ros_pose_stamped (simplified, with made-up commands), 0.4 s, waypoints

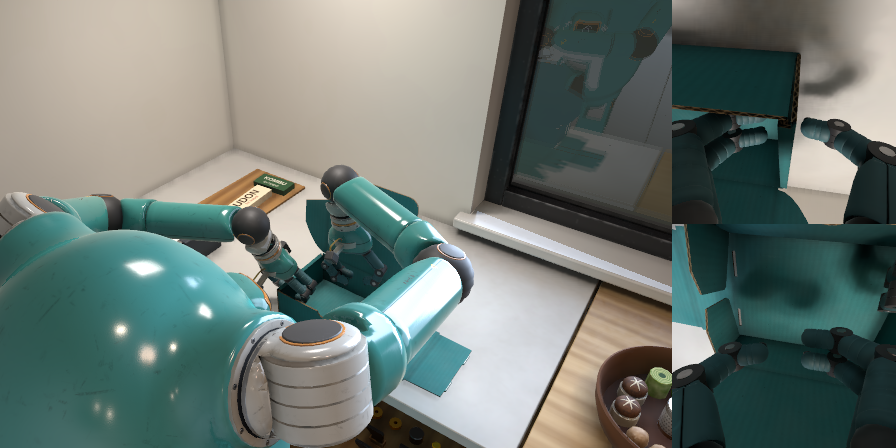R 505 -19 95, 6 -16 -99, -8 98 -16, 28, tips 0 -22 127, 12 23 129, -12 23 129. L 468 115 36, 38 -13 -92, 9 99 -10, 28, tips 0 23 129, 12 -22 130, -12 -22 131. Base. Camera -271 -451 847, 70 44 -56, 53 -85 1
right_pose: {position: {x: 0.5051, y: -0.0193, z: 0.0954}, orientation: {x: -0.044, y: 0.995, z: -0.081, w: 0.025}}
right_gripper: {position: 0.0278}
right_thumb: {thumb_x: 0.0000, thumb_y: -0.0223, thumb_z: 0.1273}
right_index: {index_x: 0.0115, index_y: 0.0226, index_z: 0.1290}
right_middle: {middle_x: -0.0115, middle_y: 0.0226, middle_z: 0.1292}
left_pose: {position: {x: 0.4675, y: 0.1149, z: 0.0364}, orientation: {x: 0.035, y: 0.978, z: -0.059, w: 0.195}}
left_gripper: {position: 0.0281}
left_thumb: {thumb_x: 0.0000, thumb_y: 0.0233, thumb_z: 0.1290}
left_index: {index_x: 0.0115, index_y: -0.0216, index_z: 0.1303}
left_middle: {middle_x: -0.0115, middle_y: -0.0221, middle_z: 0.1305}
base: {forward: 0.0000, left: 0.0000, turn_left: 0.000}

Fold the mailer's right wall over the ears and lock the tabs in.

right_pose: {position: {x: 0.4755, y: -0.1268, z: 0.0980}, orientation: {x: 0.006, y: 1.000, z: -0.020, w: 0.004}}
right_gripper: {position: 0.0362}
right_thumb: {thumb_x: 0.0000, thumb_y: -0.0272, thumb_z: 0.1290}
right_index: {index_x: 0.0115, index_y: 0.0265, index_z: 0.1304}
right_middle: {middle_x: -0.0115, middle_y: 0.0266, middle_z: 0.1306}
left_pose: {position: {x: 0.4633, y: 0.1147, z: 0.0803}, orientation: {x: 0.030, y: 0.992, z: -0.042, w: 0.115}}
left_gripper: {position: 0.0370}
left_thumb: {thumb_x: 0.0000, thumb_y: 0.0277, thumb_z: 0.1297}
left_index: {index_x: 0.0115, index_y: -0.0265, index_z: 0.1301}
left_middle: {middle_x: -0.0115, middle_y: -0.0270, middle_z: 0.1306}
base: {forward: 0.0000, left: 0.0001, turn_left: 0.000}
